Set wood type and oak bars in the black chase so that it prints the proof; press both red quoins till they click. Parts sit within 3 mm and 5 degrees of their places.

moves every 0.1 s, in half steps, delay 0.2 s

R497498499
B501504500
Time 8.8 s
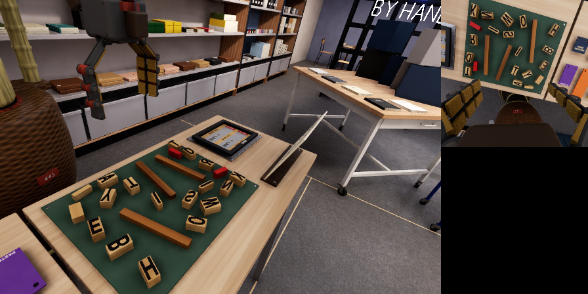C532 R456547351499600500469500405132e372420377

B502513500
R498496501 B504526500
B506539499
B508550499
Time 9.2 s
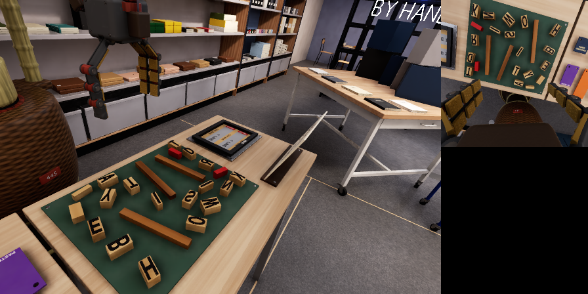C532 R458547354500600500469500405132e375420382

B510557499
B511562500
B511564500
B510563499
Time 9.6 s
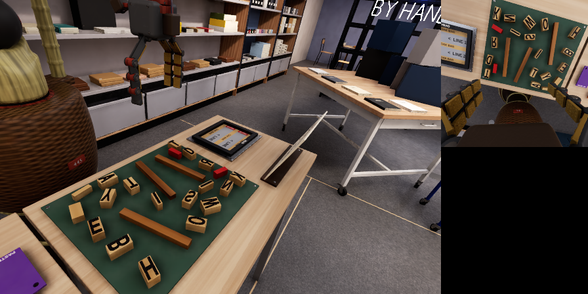C532 R467547373499600500469500405132e383420396

B509558499
B508550500
B507540500
B505528500
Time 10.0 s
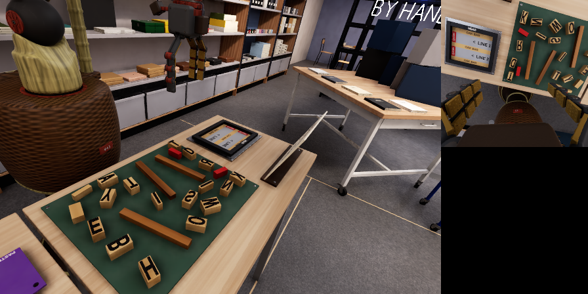C532 R479547396499600499468499405132e394420420

B502515500
hold
hold
hold
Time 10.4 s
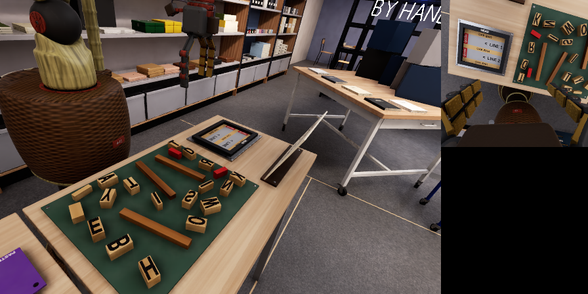C532 R484547405499600499468499405132e400420431

hold
R503498505500502500500
R518502509498508497500
R540508517496516493500
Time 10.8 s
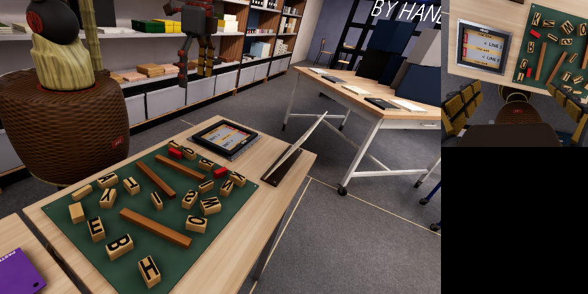C532 R484547405499600500468500405132e401420431

R564512527496526491500
R580512534495532489500
R574512532497528488500
R555510526498522489500
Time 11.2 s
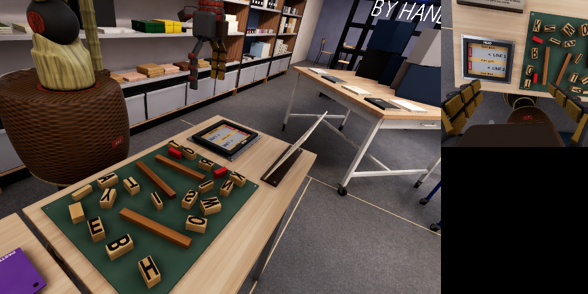C532 R494549409504600497455499411132e405421432

R527502511
R506496501499504496500
hold
hold
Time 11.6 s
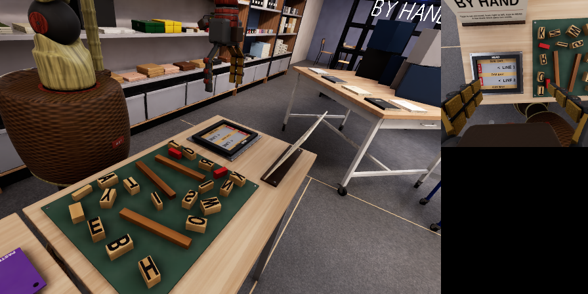C532 R505551413508599494443499418132e413424433

hold
hold
hold
R496494498
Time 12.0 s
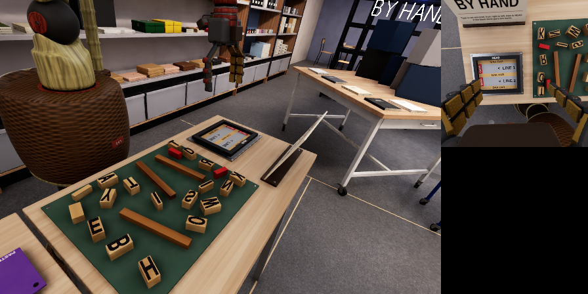C532 R505551413509599494443500418132e412424433

hold
hold
hold
R493476490504500502500
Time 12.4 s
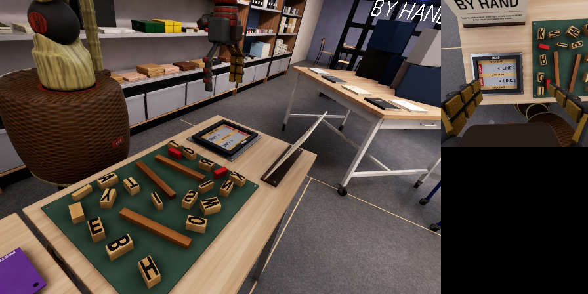C532 R504551413509599494443500418132e412424433

R486454476506504506500
R475444447512508511500
R462452424518512517500
R455466407522514522500
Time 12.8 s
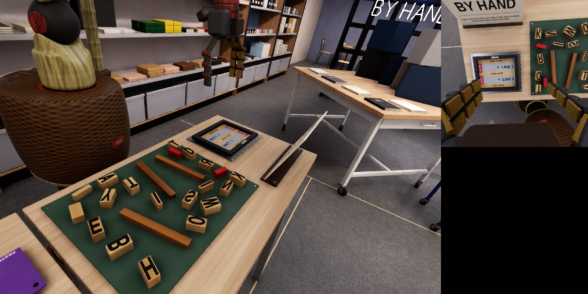C532 R503545410506600496442501419132e410423432

R454476401523514523500
R454486401522514526500
R452490402520516527500
R449496402520516527500
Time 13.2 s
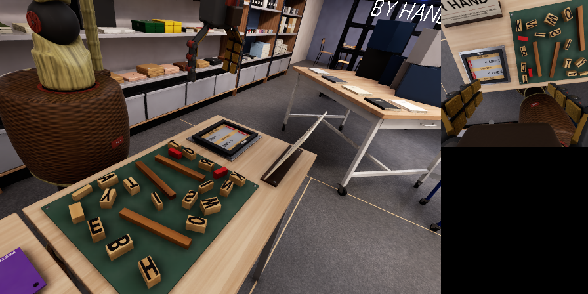C532 R494538391492599513434504425132e412424423

R450496403520514527500
R458500418517512525500
R469502439510508519500
R482500469505504511500
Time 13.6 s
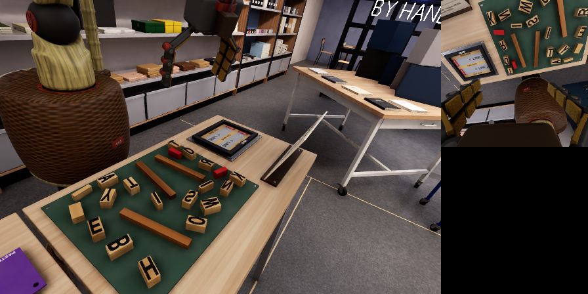C532 R485537371477593530426503433132e420430408

hold
hold
hold
R498500501
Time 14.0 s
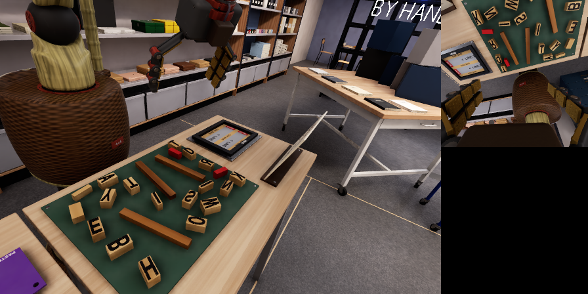C532 R482538365472590534424500436132e424435401

hold
hold
R498498504
R498498504
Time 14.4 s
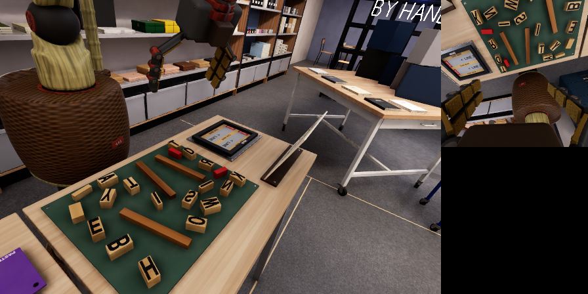C532 R482538365471590534424500435132e424435401

hold
hold
R486522500493498493460
R471550495486496486460
R454576492477494479460
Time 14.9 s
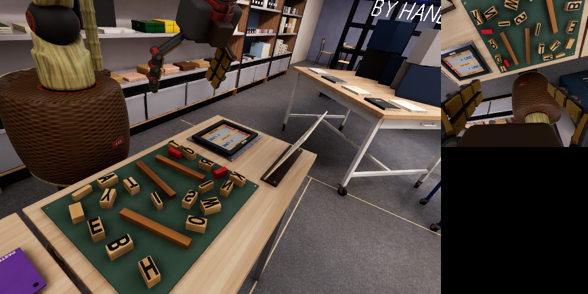C532 R482538365471590534424500435132e424435401

R445590489471492474500
R445604489470492472500
R450608490471492474460
R460612490477492479460
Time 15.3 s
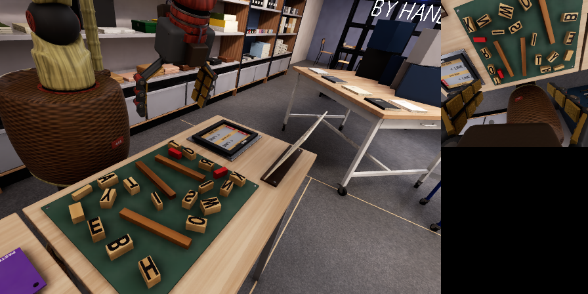C532 R474554363482597519426500432128e416430406

R471610493482494483460
R482596495488496489460
R490572499492498496460
R494538502496500498460
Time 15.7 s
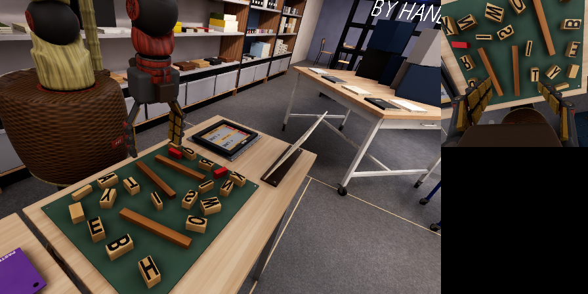C532 R465577361497600503430500429094e413432406

R497510502499500498460
R497496502499500498461
hold
hold
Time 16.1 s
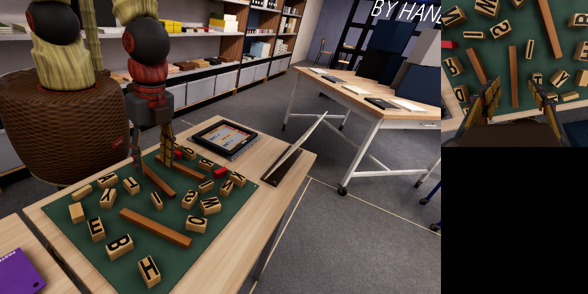C532 R464588361499600500430499428058e415435403

hold
hold
hold
hold
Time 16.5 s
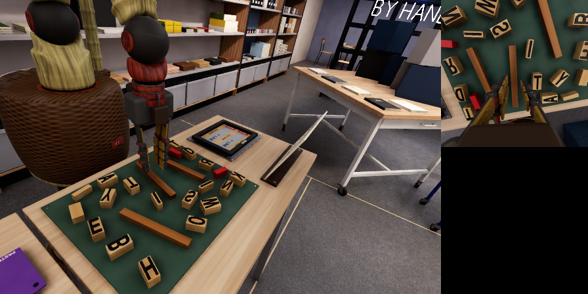C532 R464587361500600500430499428028e415435403

hold
hold
R499494503
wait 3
R497516502
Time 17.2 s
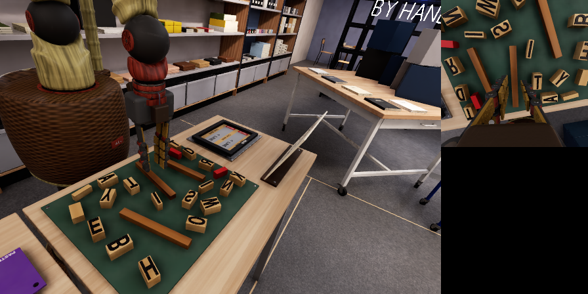C532 R464587361500600500430499428028e415435404

R497534502
R497540502
R498530501500500500500
R498518501
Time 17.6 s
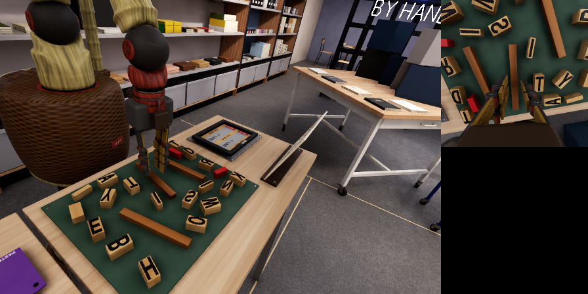C532 R464592361499600500430499428028e417437402

R497508502
hold
R498498504
R499498503500500500486
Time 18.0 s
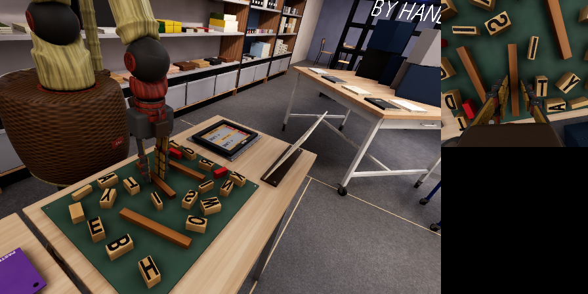C532 R464596361499600500430499428028e420440400

hold
hold
R498496501
hold
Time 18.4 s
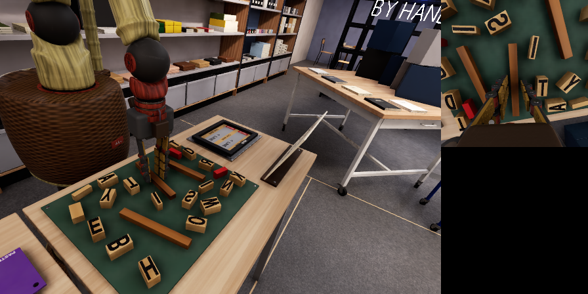C532 R464596361499600500430499428027e420440400

hold
hold
R498496501500500500497
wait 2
R498480501
R502462506500496500500
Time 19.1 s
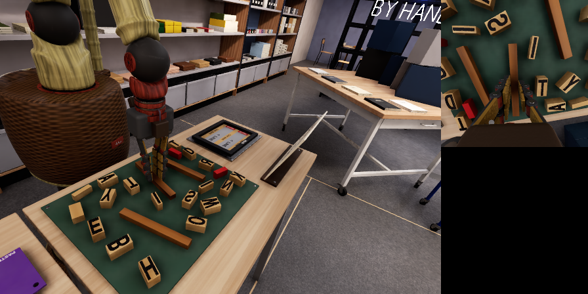C532 R464596361499600500430499428016e420440400

R526450528500478500500
R554452556500456500500
R578464578502438499500
R588482590502428499500
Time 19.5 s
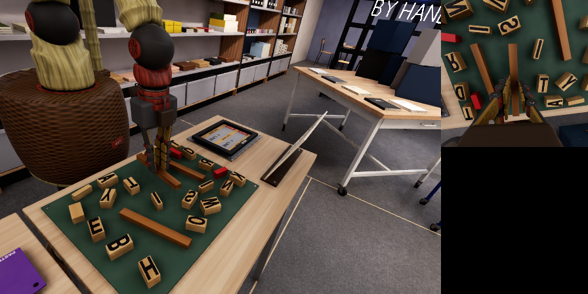C532 R467589365499600500438499421016e418437403

R593492594503424498500
R593492594502424496500
R593494594502424496500
R592496595502424496500
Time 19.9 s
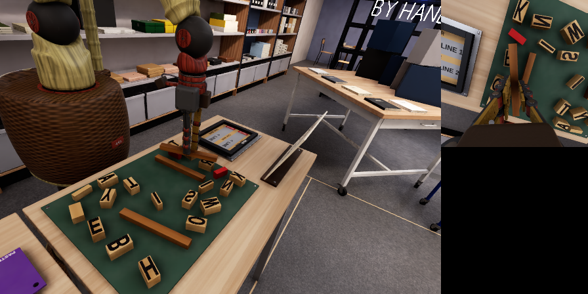C532 R486585383499600500485500401016e424436413

R592500595502424496500
R592502592502424496500
R592504592502422496500
R590508589504424495500
